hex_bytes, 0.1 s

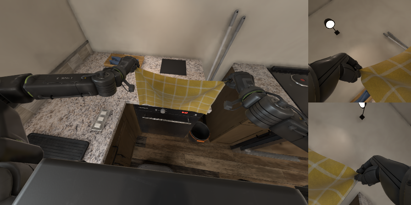R 315 311 334, 6 73 68, 6 -68 73, 0, tips 14 38 104, 19 44 106, 5 39 104, -10 39 102, -24 40 92. L -84 310 428, 25 73 63, -27 68 -68, 0, tips 11 -50 97, 18 -43 104, 2 -45 104, -10 -41 102, -23 -43 92. Base. Head 6 54. Camera 1542, 0 81 58, 100 0 0

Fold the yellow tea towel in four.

80C7DE85D84A8117E4FFF8008008008008008008008008008008008008008008007F384883A7B17EB7E9FFF800800800800800800800800800800800800800800800800800800800800
